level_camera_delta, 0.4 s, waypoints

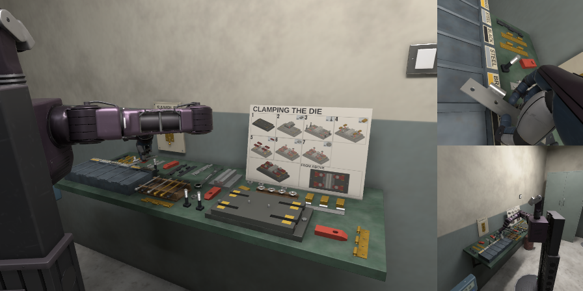R -334 383 1078, 0 100 -2, -41 1 91, 9, tips 14 24 91, 15 52 92, 6 38 53, -9 36 47, -18 35 43. Base. Camera 469, -1 29 96, 100 5 0

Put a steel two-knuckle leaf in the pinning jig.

R409502492488449499491t500506497i502493497m500499500r500500500l500500500 B500500500
